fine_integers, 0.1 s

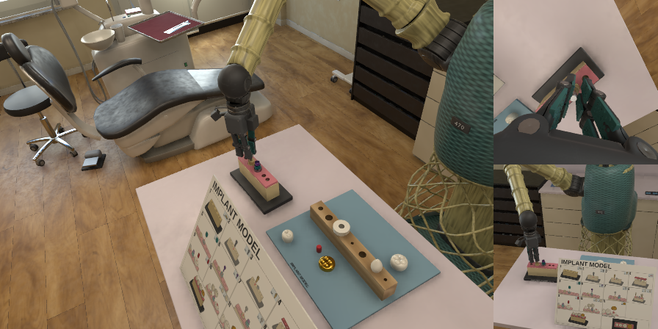R 756 -238 129, 0 0 -100, -78 -62 1, 13. Base. Camera 982 545 794, -20 -72 -66, -92 37 -12
75633,-23790,12875,28219,-13676,-15,1334,0,0,0

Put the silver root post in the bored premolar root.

75719,-23908,12642,28219,-13679,-24,380,-3,1,2
